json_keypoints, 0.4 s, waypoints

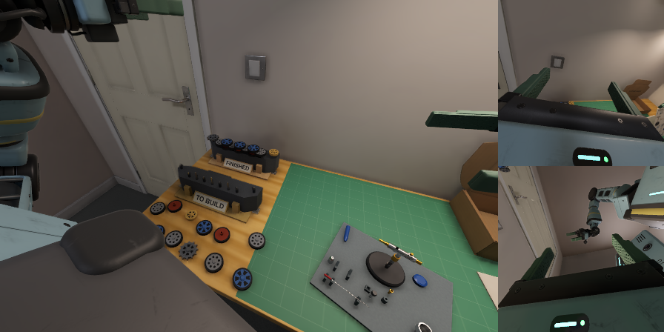R 466 -40 1240, -33 94 -7, -94 -34 -8, 110. L 411 426 1364, 99 -9 -7, -9 -99 6, 110. Base. Head 36 39. Camera 166 51 1360, 63 46 -63, 59 -81 0
{"right": {"points": [505.5, -152.8, 1248.0, 526.6, -18.0, 1245.3, 404.7, -61.8, 1234.3]}, "left": {"points": [291.8, 436.8, 1372.4, 405.5, 361.4, 1368.0, 416.6, 490.7, 1360.3]}, "base": [0.0, 0.0, 0.000], "head": [0.628, 0.679]}

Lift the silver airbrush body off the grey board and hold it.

{"right": {"points": [505.5, -153.5, 1248.1, 526.8, -18.8, 1245.3, 404.8, -62.5, 1234.2]}, "left": {"points": [291.8, 435.3, 1372.8, 405.5, 360.0, 1368.2, 416.5, 489.3, 1360.7]}, "base": [6.5, 27.9, 0.000]}
